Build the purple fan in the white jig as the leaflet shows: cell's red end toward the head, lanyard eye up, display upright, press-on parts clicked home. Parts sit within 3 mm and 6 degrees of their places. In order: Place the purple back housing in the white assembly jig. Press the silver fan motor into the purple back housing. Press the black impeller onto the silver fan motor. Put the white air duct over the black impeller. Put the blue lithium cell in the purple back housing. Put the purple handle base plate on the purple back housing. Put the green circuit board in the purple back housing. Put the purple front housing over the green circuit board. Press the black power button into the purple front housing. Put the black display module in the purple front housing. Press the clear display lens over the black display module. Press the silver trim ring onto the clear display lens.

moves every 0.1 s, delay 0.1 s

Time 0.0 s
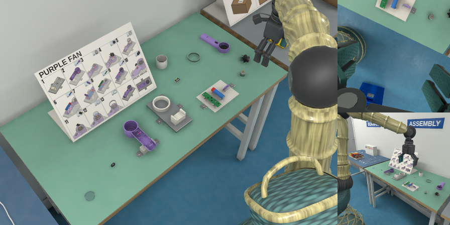C553 R588721482500600500564500577112e572629368

hold
B502500495
B506500483
R500500500 B511500468
R501500500 B515499454
R502500500 B519499441
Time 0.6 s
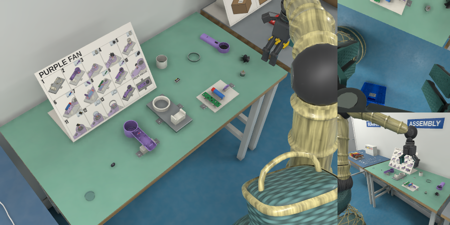C553 R598721483500600500569500573112e574629370

B521499435
B523499432
B523499433
B520499439
B517499449
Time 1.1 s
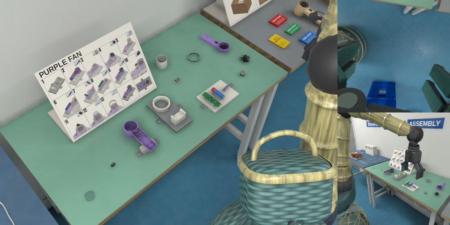C553 R635722480500600500585500553112e583629376

B513499461
R498500500 B508500478
hold
R498499500
hold
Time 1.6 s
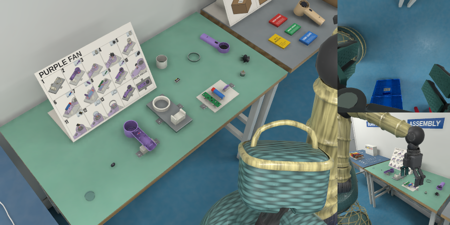C553 R649722477500600500589500545112e588629379

hold
hold
R499500500
R496501501
R493504504499499500500e501500503
R489506507498499500500e502501505
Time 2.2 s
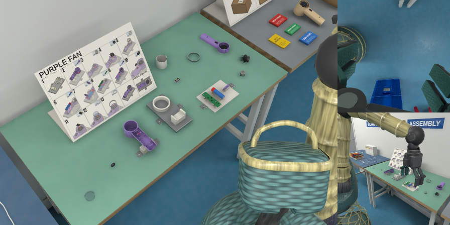C553 R648722477500600500589500545112e588629379

R485509509497499499500e502501507
R481511510496498499500e502502508
R477513511496497499500e502502510
R472515512496497499500e502502511
R468517513496497499500e503502512
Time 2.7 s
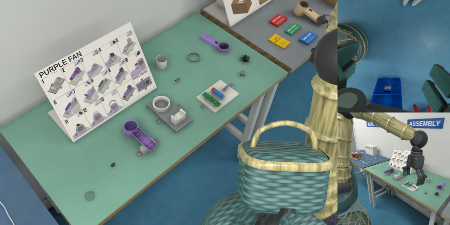C553 R639727482502600494588501548112e589630383

R463519514495497499500e503503514
R460520514495496499500e503504515
R456522513495496499500e504504516
R452522511495495498500e504504516
R449522509496495498500e505505517
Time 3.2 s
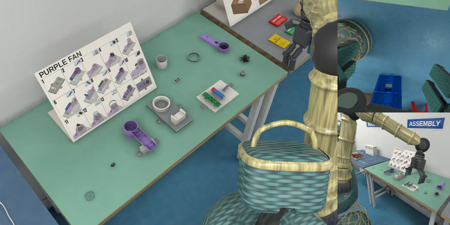C553 R618738489506599485584503554112e589632392

R446523507496495499500e506505518
R444522505496494499500e506506519
R441521503497494499500e506507519
R439519499497494500500e506507519
R437518495497494500500e506507520
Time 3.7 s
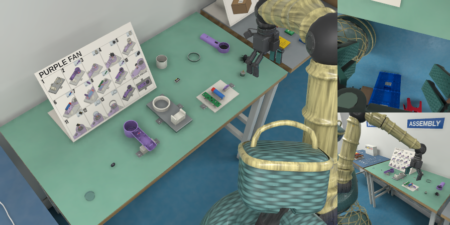C553 R587751493513597478578504562112e590635402

R436516493498494500500e507507519
R436513490499495501500e508508519
R436509486500495502500e509508518
R437506483501495502500e509508518
R440503482501495503500e509508518
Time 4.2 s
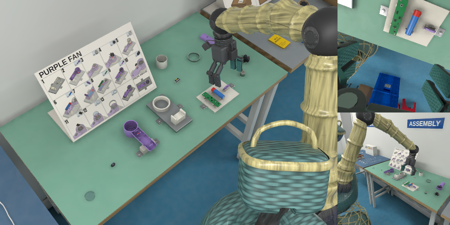C553 R552759488516596476571505571112e592640412

R441500479501495504500e508509518
R445497477501496503500e509509518
R450496476502498503500e510510518
R457497477503500502500e511511519
R463497478504501502500e511511519
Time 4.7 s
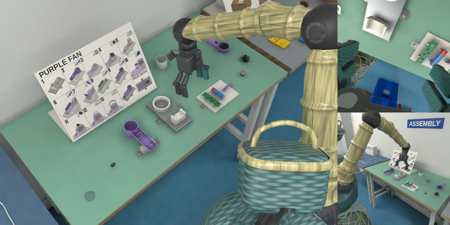C553 R521759476515597480565505576112e595644421

R467496479505502502500e511511518
R470494479505503502500e511511518
R473492482505503503500e511511516
R476490484505503504500e510510515
R478489484504503504500e510510514
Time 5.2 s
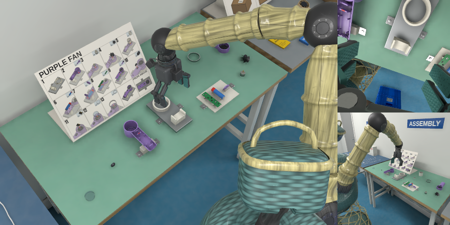C553 R503757464512599490567500574112e599650430

R480489486504503504500e508509512
R483490488504503504500e508508510
R486490489503503504500e507507509
R488490491502503504500e506506508
R490492494502502504500e505505506
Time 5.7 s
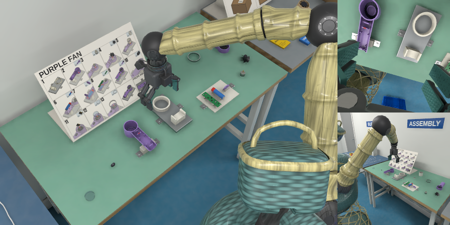C553 R493751457505600497572498570112e603654436

R493494495502501503500e504504505
R495495496501501502500e503503504
hold
hold
R498501500500500500497
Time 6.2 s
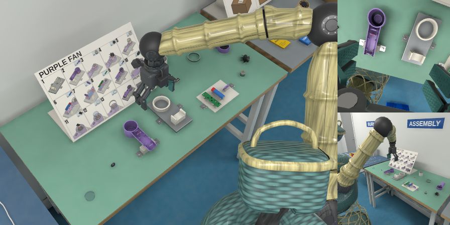C553 R490748454500600500573500568112e604656439

R491508499
R482516498500500500491
R474524498
R468529498500500500495e464511509
R466532498e462514510
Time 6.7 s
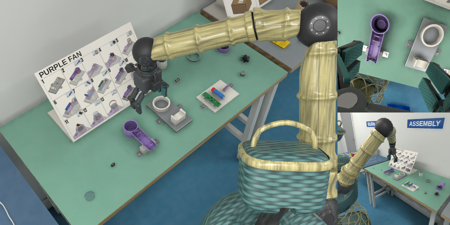C553 R482754454500600500573500568103e596657440

R466533498e462514508
R474533498e468513507
R482533498e475512506
R490528499e484510505
R495521499500500501497e491507504
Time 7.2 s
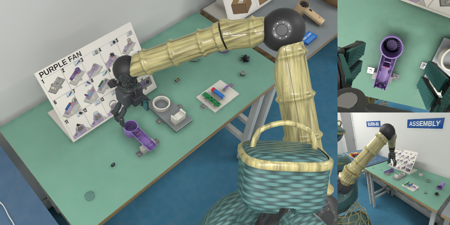C553 R467772453501600500573500568098e577665444

R499510499e497503502
hold
hold
R501500500
hold
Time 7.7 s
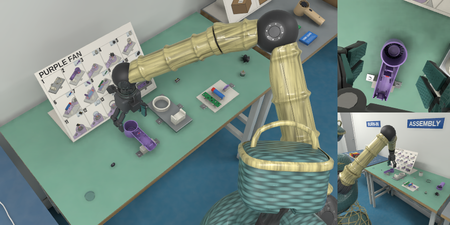C553 R466778453500600500573500568095e574667445

hold
hold
R499510501500500500484
R498521501500500500478
R498523501e491509505
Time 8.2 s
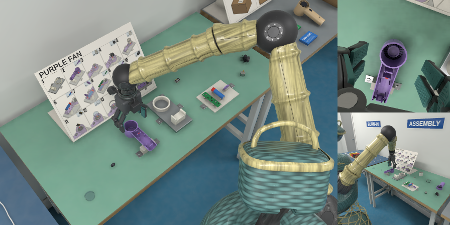C553 R466781453500600500573500568082e574668445

R498518500e493508505
R499514500e495505504
R500511500e496504502
R500507500e498502501
Re499501500
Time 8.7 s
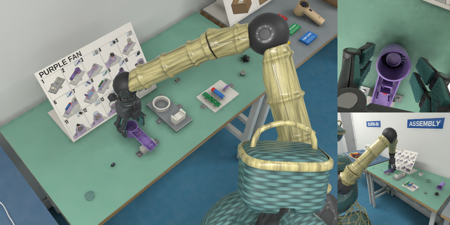C553 R465790453500600500573500568073e570671448

hold
R500500499500500500485
hold
hold
hold
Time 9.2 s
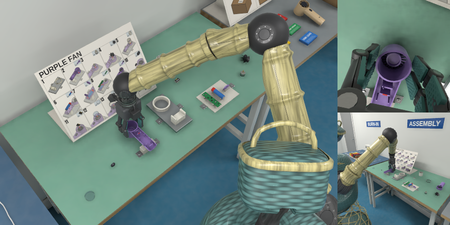C553 R465790453500600500573500568057e570671447

R500500500501500500487
hold
hold
hold
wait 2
R503489503
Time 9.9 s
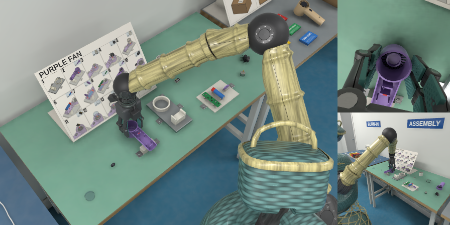C553 R465790453500600500573500568053e569671447

R508479507e516494501
R519474515500501500500e528493503
R529475523e535493504
R532476525e538495504
R529479522
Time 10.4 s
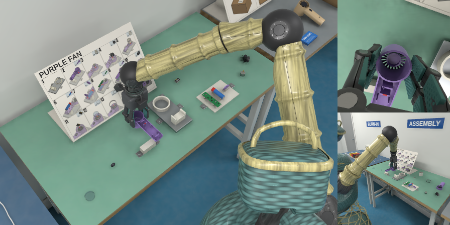C553 R473780460500600500574500567053e581668448

R520491515
R509502508
R502505503
R500502500
hold
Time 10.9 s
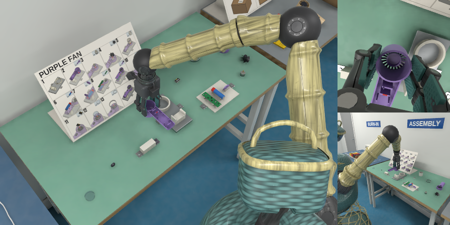C553 R482776467500600500574500567053e590667449

hold
R507502511
R515503522
R521504529e521511512
R522504531499499500500e521512513
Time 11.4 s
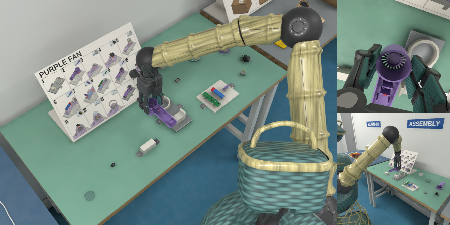C553 R485777472500600500574500567053e593668450

R519507527e516510510
R513510520e510508507
R508512511501500500500
R503512504
R500512500
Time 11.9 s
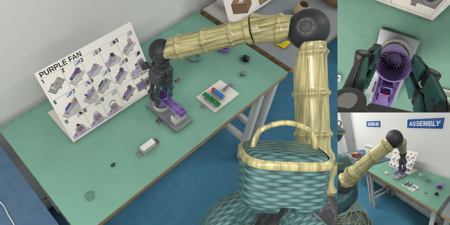C553 R494781485500600499573501568053e600674456

R499511499
R500510499
R501508500
R500505500
hold
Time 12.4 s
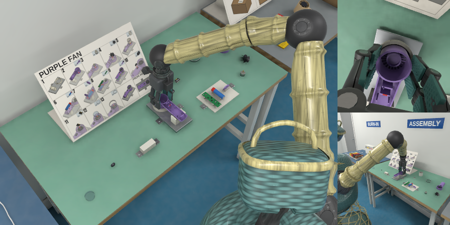C553 R494787484500600500573500568053e599675457

hold
R499502500500500500513
R499500500
hold
hold
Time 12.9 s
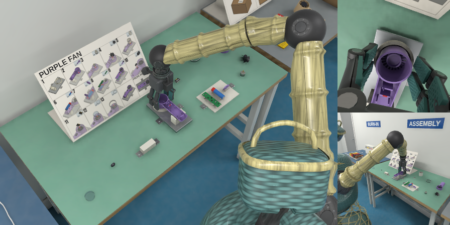C553 R494788485500600500573500568066e598675457

hold
R500500500
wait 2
R500485500e506498498
R500470500e510493494
R502461500e511488490
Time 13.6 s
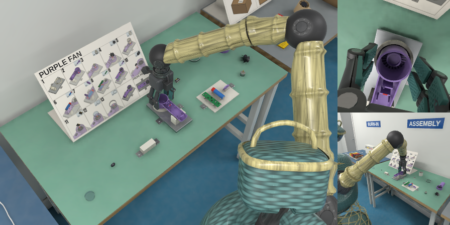C553 R494785485500600500573500568066e600675457

R503458500500501500500e512486489
R508458502501502501500e518485487
R517460505503503502497e525485486
R529466508504504503500
R537476512506505504496
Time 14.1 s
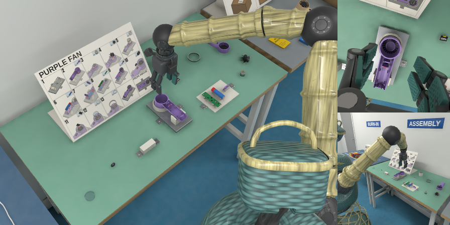C553 R498763486498600502575500566066e609667450

R544488514507507505500e548493484
R548497515508508505500e551497485
R551504515509508505500e550500484
R551508515509508505495e549502483
R550508515509508504500e546503482
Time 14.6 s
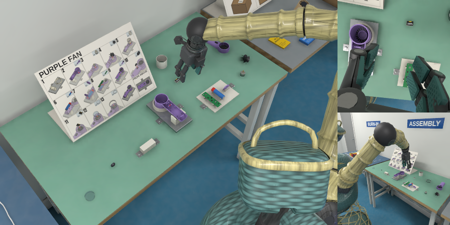C553 R523757494489598517583500556062e636664442

R550508516509508504500e543504481
R550508517509508504500e542506481
R550508516509509504496e540507481
R550508517510509503500e538507480
R550508517510509503500e536509480
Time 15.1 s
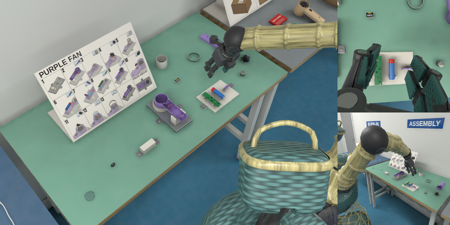C553 R551762503484592535591500542054e661668432

R549508517510508503500e534511480
R548510518510508503497e532512482
R545514522509508502500e527514489
R538520525508508501500e519516498
R526526527506506501500
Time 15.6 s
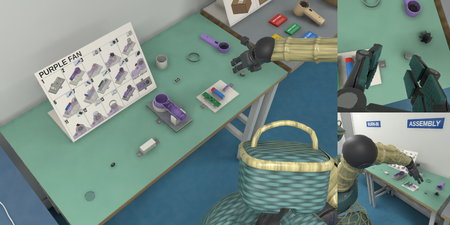C553 R575766513484584552596501529051e681675423

R515528526505504501500
R505524521
R500519515
R499509509
hold
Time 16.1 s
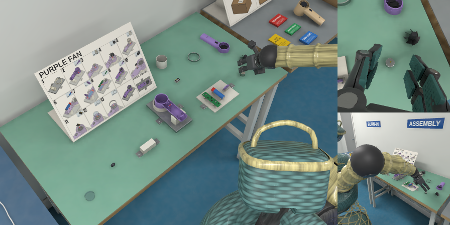C553 R585781526486579560598501522051e681682429

hold
R498500499
hold
R499501501500500500472
R499506504
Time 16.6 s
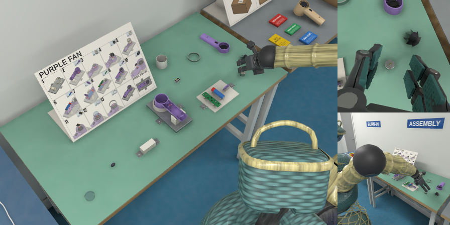C553 R585782527486579560598500522051e681682430

R497512508500500500465e495506511
R496513509e494507513
R496511508e494505510
R498508506e495504508
R498507504e497504506
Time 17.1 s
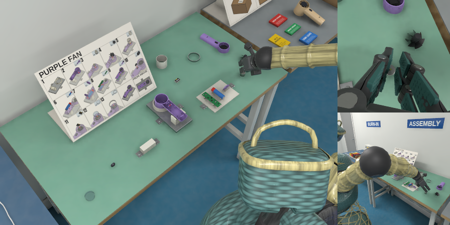C553 R583787531486579560598500522015e678684435

R499504503e498502504
Re499501502
R499501501500500500493
hold
hold
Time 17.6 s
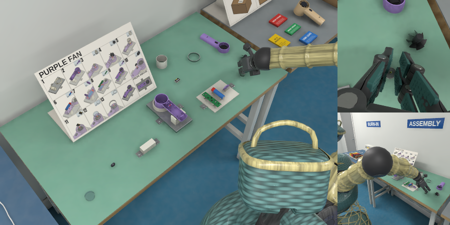C553 R583789532486579560598501522011e677685437

hold
R500501500500500500495
hold
hold
hold
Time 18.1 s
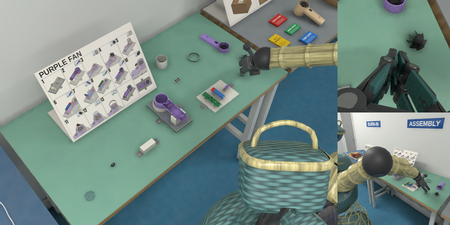C553 R583789532486579560597500522002e677685437

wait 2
R499490499
R495478497
R482474491500497499500e493487493
R469477484501495499500e488487497
R460485480500494500500e482485502
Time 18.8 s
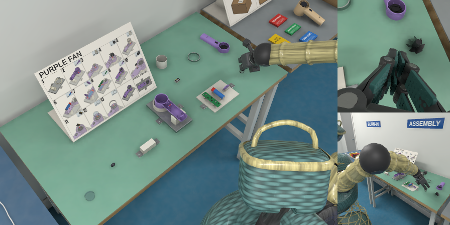C553 R579781530485579560597500524001e676681434

R455491478500492501500e478486506
R453494476500491500500e476488507
R453495475500492500500e475489507
R454495476500492501500e474489507
R453494477500492501500e473488507
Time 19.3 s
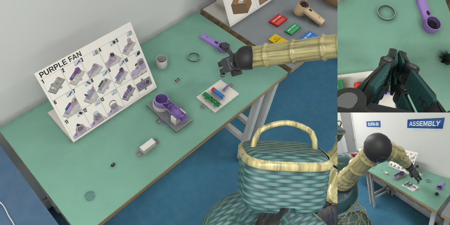C553 R555776518478579557593499537001e663673437

R453494476499492500500e471489507
R454494476500492500500
R453494476500491501500
R453494476500491501500
R453494476500492500500e469492506
